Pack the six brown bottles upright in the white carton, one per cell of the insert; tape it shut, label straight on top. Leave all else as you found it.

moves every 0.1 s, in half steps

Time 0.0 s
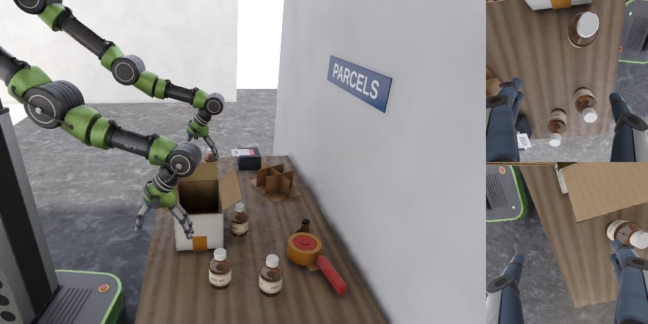C526 R446645433500600500600500495126t500425646i512574647m488574647e383559443 L453645561500600500400500505126t500575645i512426647m488426647e389559562

R495496501 L496496500t500499500i500501500m500501500
L499498502502494497500t500491500i500509500m500509500
L507498504502486492500t500488500i500512500m500512500
L518500506505474484500t500489500i500511500m500511500
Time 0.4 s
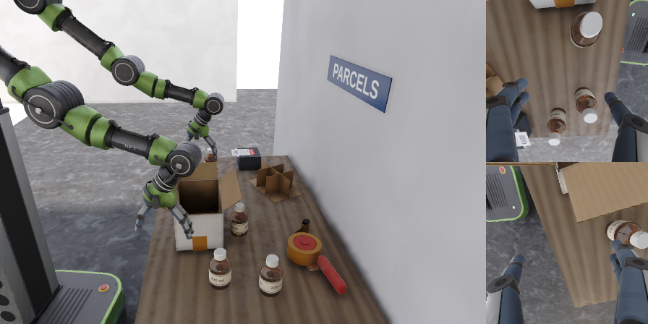C526 R446645433500600500600500495126t500425646i512574647m488574647e383559443 L454645562502600501400502501112t500565646i512436647m488436647e389559562

L529500510509460477500t500489500i500511500m500511500
L536500510510444471500t500497500i500502500m500502500
L538498514511430469500t500487501i500510501m500510501
L537492513509418468500t500498500i500500499m500500499
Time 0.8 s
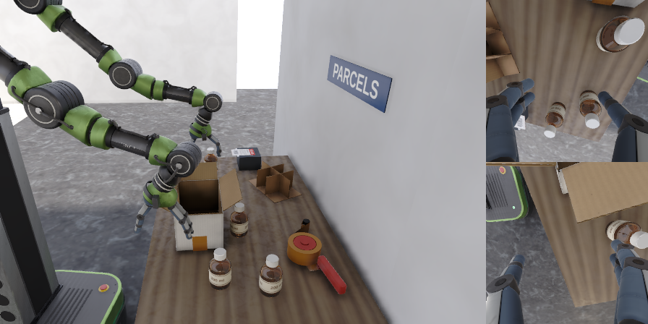C526 R446645433500600500600500495126t500425646i512574647m488574647e383559443 L460645563515598509405517472093t500555646i512445647m488445647e386563563

L530488513507412472500t500489501i500509501m500509501
L520484510503408476500t500502499i500499499m500499499
L510482506498406480500t500491499i500507500m500507500
L502480501493406484500t500505499i500498499m500498499
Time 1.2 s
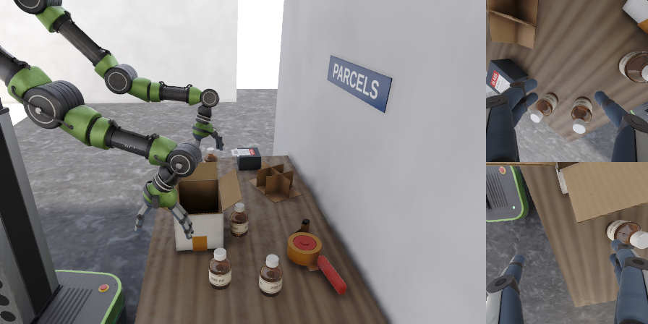C526 R446645433500600500600500495126t500425646i512574647m488574647e383559443 L464643565520596519428528437086t500551646i512448647m488448647e380568564

L496476495488406488500
L488474488485406494500
L482472483479406497500
R496498500 L479470476474408501500
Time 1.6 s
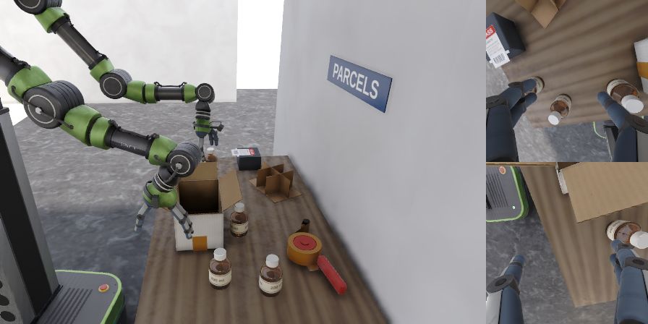C526 R446645433500600500600500495126t500425646i512574647m488574647e383559443 L463639563513597521475524406093t500556646i512446646m488446646e374573565

L476468470469410505500
L475466464468418507500
L477466465469428509500
L479472469473444507500
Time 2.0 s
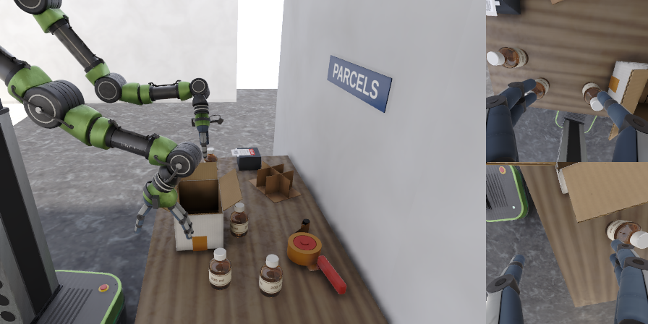C526 R446645433500600500600500495126t500425646i512574647m488574647e383559443 L460634558503600508517508402093t500556646i512446646m488446646e368577566

L485476475478458506500
L487484483485474505500
L492490490492486502500
hold
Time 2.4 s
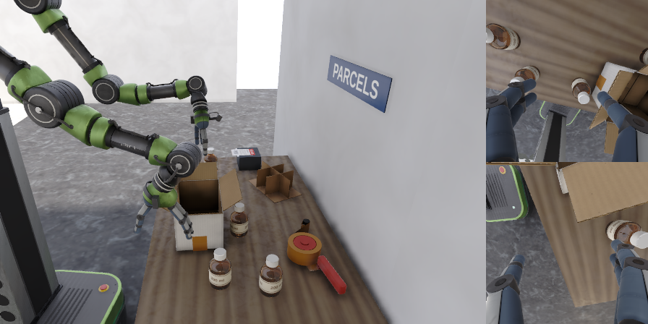C526 R446645433500600500600500495126t500425646i512574647m488574647e383559443 L458632555500600501531501405093t500556646i512446646m488446646e366579566

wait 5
L496498500
hold
hold
hold
L497498501
B502500501
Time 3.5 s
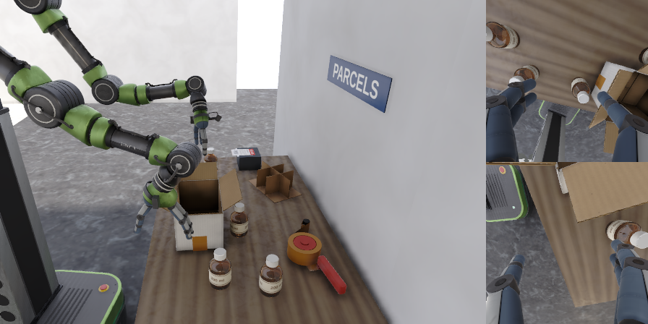C526 R446645433500600500600500495126t500425646i512574647m488574647e383559443 L458632555500600500532500405093t500556646i512446646m488446646e365579566

B506498502
B513497504
B520495506
B527494509
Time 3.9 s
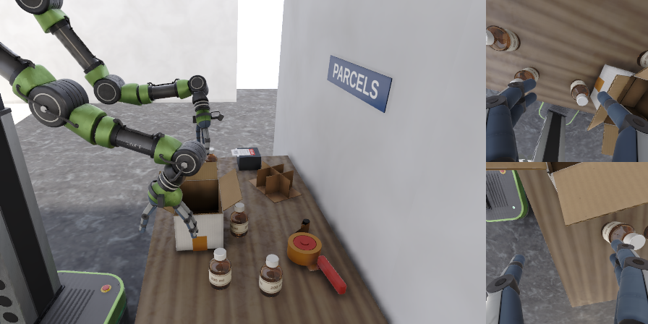C526 R451644434500600500600500496126t500425646i512574647m488574647e389558443 L461632556500600500533500406093t500556646i512446646m488446646e369579566

B533492511
B538491512
B542490513
B546490515
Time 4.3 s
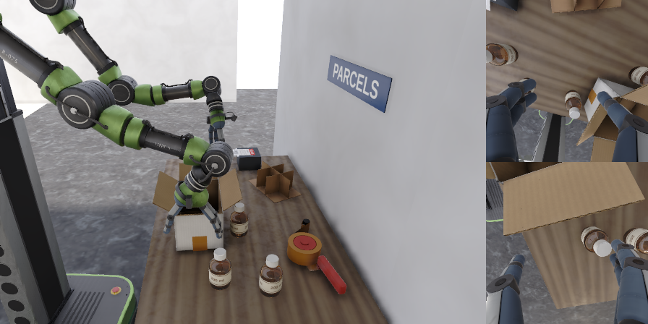C526 R467645434500600500600500499126t500425646i512574647m488574647e406558442 L473632557500600500536500407093t500556646i512446646m488446646e382579564

B549489516
B552489517
B553488517
B553488518
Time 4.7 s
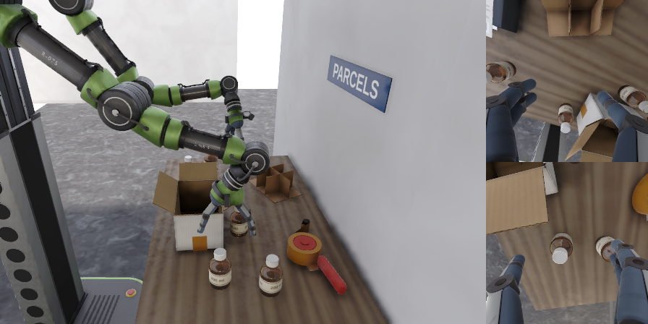C526 R494645438500600500600500504126t500425646i512574647m488574647e430558442 L494632560500600500541500409093t500556646i512446646m488446646e401579563

B553488517
B552489517
B549489516
B545490515
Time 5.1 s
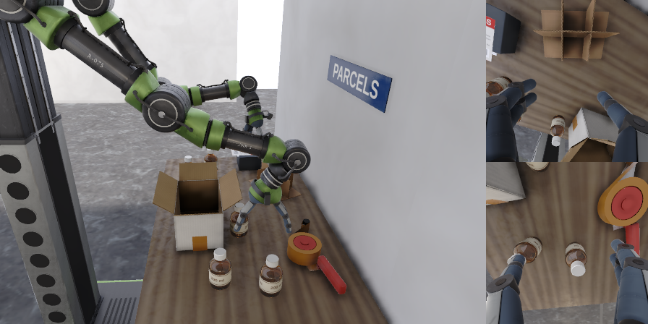C526 R519645442500600500600500509126t500425646i512574647m488574647e454559443 L513632564500600500545500411093t500556646i512446646m488446646e419579562

B542491513
B538491512
B532492511
B526494509
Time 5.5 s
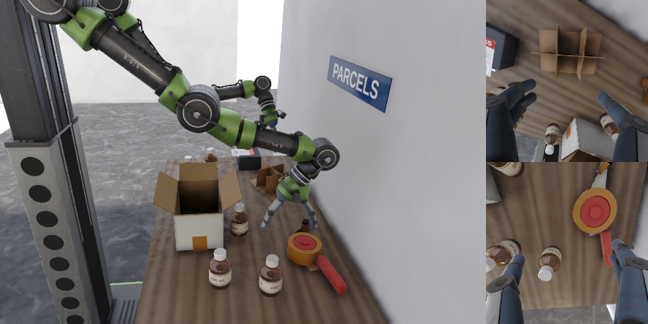C526 R535645445500600500599500513126t500425646i512574647m488574647e472559444 L525632567500600500548500412093t500556646i512446646m488446646e433579562

B520496506
B514497504
L495496501
hold
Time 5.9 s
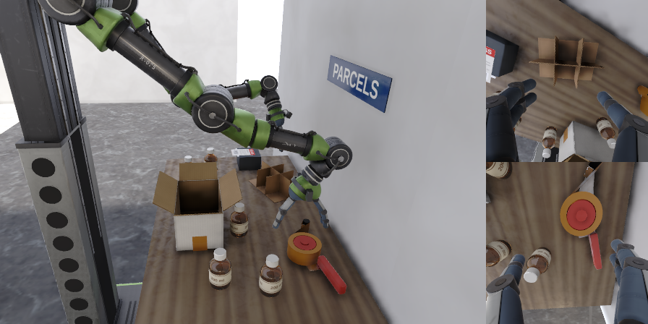C526 R544645447500600500599500514126t500425646i512574647m488574647e479559445 L532632569500600500550500413093t500556646i512446646m488446646e438579563

hold
hold
hold
hold
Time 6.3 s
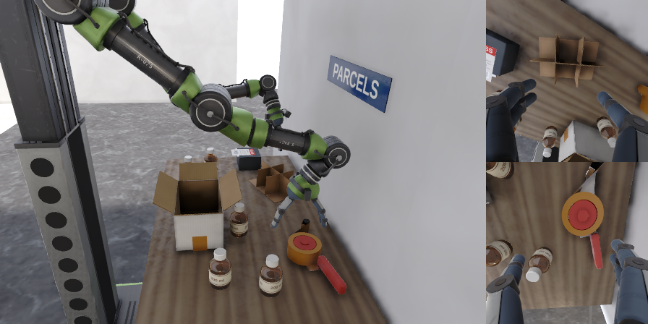C526 R543644447500600500599500514126t500425646i512574647m488574647e479559445 L531632569500600500550500413093t500556646i512446646m488446646e438579563

hold
hold
hold
hold
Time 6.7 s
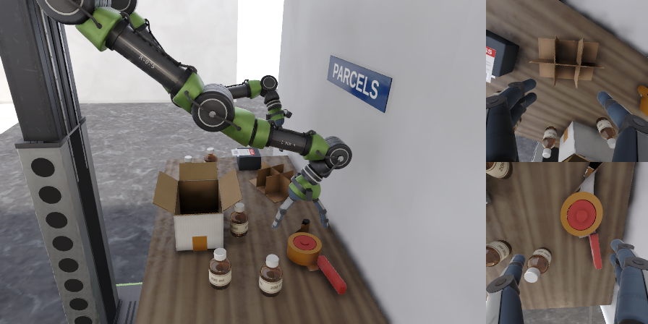C526 R544645447500600500599500514126t500425646i512574647m488574647e479559445 L532632569500600500550500413093t500556646i512446646m488446646e438579563

hold
R496506500e509498501 L498508499e506504501
R497514501e509508501 L500516500e506514501
R497518501e507512500 L500520500e506518501
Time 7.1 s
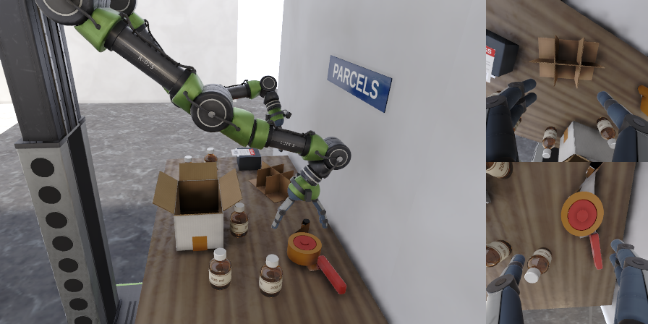C526 R543646447500600500599500514126t500425646i512574647m488574647e480559445 L531633569500600500550500413093t500556646i512446646m488446646e438580563

hold
hold
hold
hold
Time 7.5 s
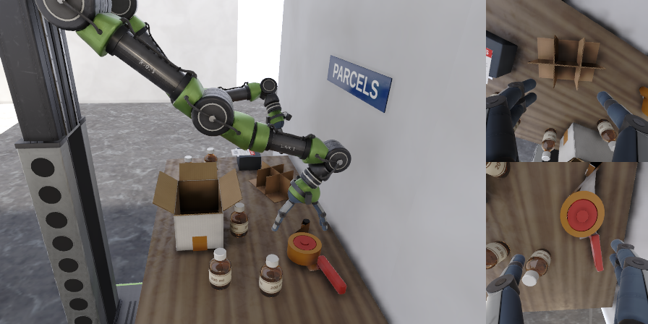C526 R544647448500600500599500514126t500425646i512574647m488574647e479561445 L532635569500600500550500413093t500556646i512446646m488446646e438582563

L496522500
L496546500
L494578499
L494596499500498500500
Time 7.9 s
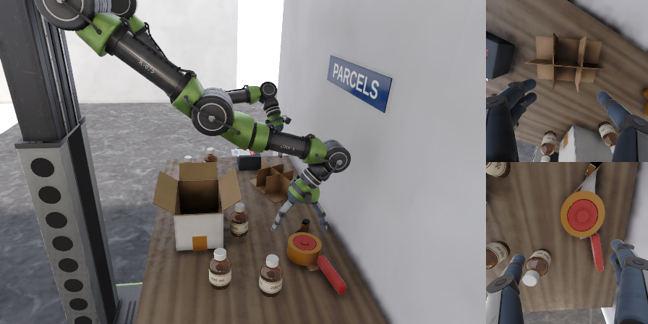C526 R543647448500600500599500514126t500425646i512574647m488574647e480561445 L531640569500600500550500413093t500556646i512446646m488446646e438582563

L493596500
L493580500
L493550500
L496526500
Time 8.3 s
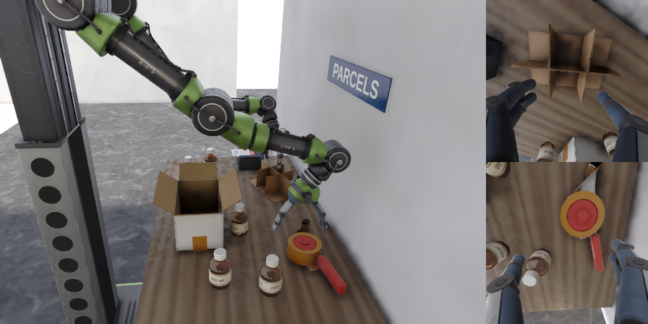C526 R544647448500600500599500514126t500425646i512574647m488574647e480561445 L531654569500600500550500414093t500556646i512446646m488446646e439581563

hold
hold
hold
hold
L497518498
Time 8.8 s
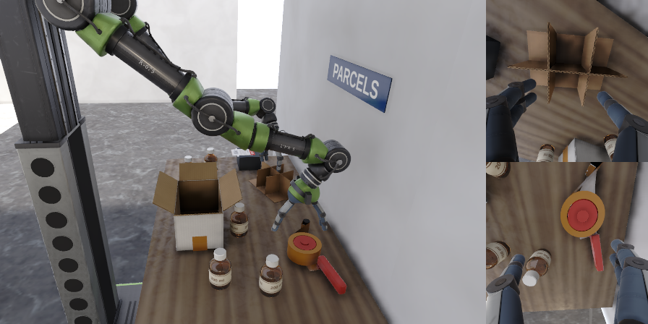C526 R543647448500600500599500514126t500425646i512574647m488574647e480561445 L531655569500600500550500414093t500556646i512446646m488446646e439581563

L498540496
L496558495
L498564496
L497562498
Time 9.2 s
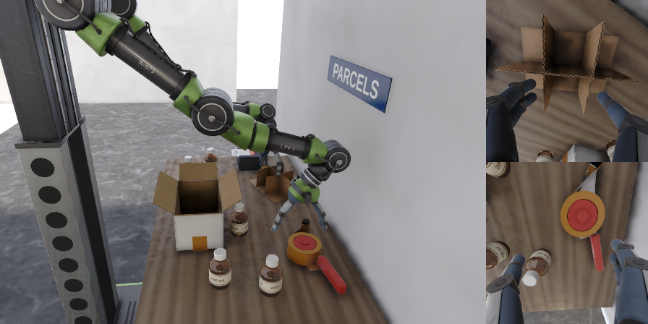C526 R543647448500600500599500514126t500425646i512574647m488574647e480561445 L531662569500600500550500414093t500556646i512446646m488446646e441580563

L497556498
L498538499
hold
L497506501
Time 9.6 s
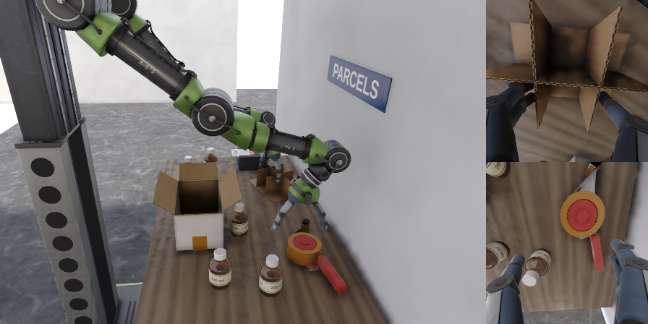C526 R544647448500600500599500514126t500425646i512574647m488574647e480561445 L531670569500600500550500414093t500556646i512446646m488446646e445577564

L496500500
hold
hold
Lt500496500i500505500m500505500
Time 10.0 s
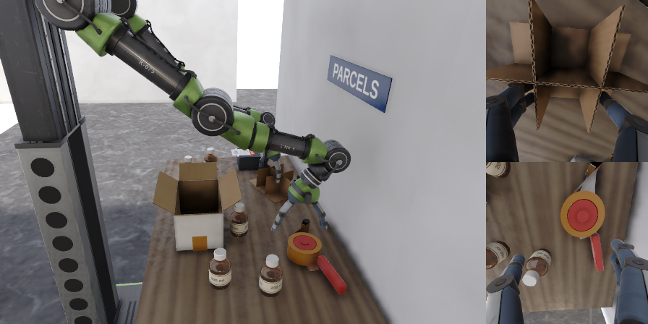C526 R543647448500600500599500514126t500425646i512574647m488574647e479561445 L531670569500600500550500414093t500556646i512446646m488446646e445577564

Li500506500m500506500
Lt500495500
Lt500495500i500506500m500506500
Lt500495500i500506500m500506500
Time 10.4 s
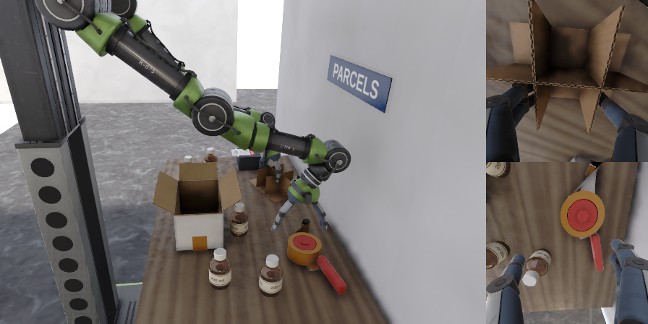C526 R544647448500600500599500514126t500425646i512574647m488574647e480561445 L531670569500600500550500414080t500550646i512453646m488453646e445577564

Lt500495500i500505500m500505500
Lt500495500i500505500m500505500
Lt500500499i500505500m500505500
Lt500498500i500502500m500502500
Lt500492500i500505500m500505500
